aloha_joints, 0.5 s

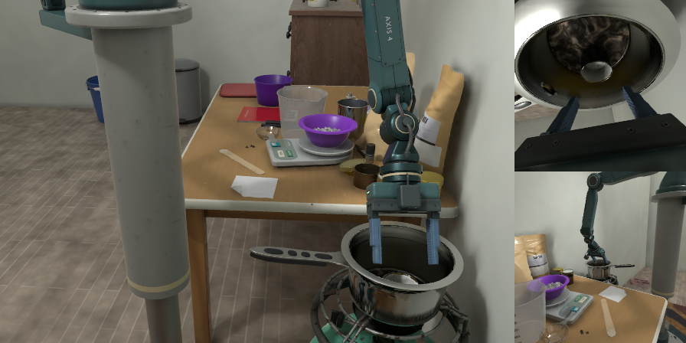R joints 30 94 79 36 13 -85, 270 -341 535, -39 -44 -81, 75 -66 0, 80. Camera -326 -654 986, 60 68 -43, 75 -66 0
[0.520, 1.635, 1.382, 0.632, 0.225, -1.480, 0.73]

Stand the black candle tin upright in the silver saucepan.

[0.484, 1.406, 1.608, 0.632, 0.251, -1.452, 0.73]
